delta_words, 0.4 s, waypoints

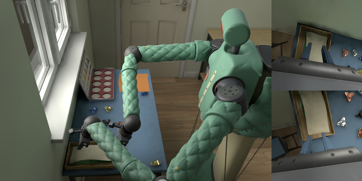R -87 1087 877, -43 90 10, -5 -14 99, 34. L -286 1086 866, -43 90 11, -4 -14 99, 34. Base. Camera 1217, 1 63 78, 100 -2 0

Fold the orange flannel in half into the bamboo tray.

R right 54 down 4 away 145 tipnear 3 tipright 1 open 2 L right 54 down 4 away 146 tipnear 3 open 3 B500500501
